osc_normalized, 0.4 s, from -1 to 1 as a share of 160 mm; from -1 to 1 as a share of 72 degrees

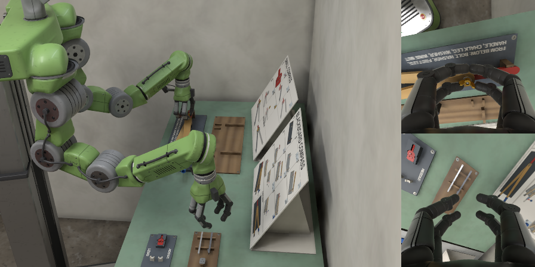R 467 -365 123, 12 7 -99, 94 31 14, 29, tips 18 -23 147, 18 22 147, -18 22 147, -18 -23 147. L 484 386 45, 1 -1 -100, 46 89 -1, 0, tips 18 8 131, 18 -5 130, -18 -15 132, -18 20 133. Base. Camera 292 -1435 1035, 12 85 -51, 99 -16 -4

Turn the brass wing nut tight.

[-0.005, 0.038, -0.007, -0.053, 0.021, 0.063, 0.54, 0.000, 0.000, 0.000, 0.000, 0.000, 0.000, 0.000, 0.000, 0.000, 0.000, 0.000, 0.000, -0.001, -0.001, 0.002, 0.000, 0.000, 0.000, 1.00, 0.000, 0.018, -0.004, 0.000, -0.017, 0.002, 0.000, -0.009, 0.002, 0.000, 0.009, -0.003, 0.000, 0.000, 0.000]
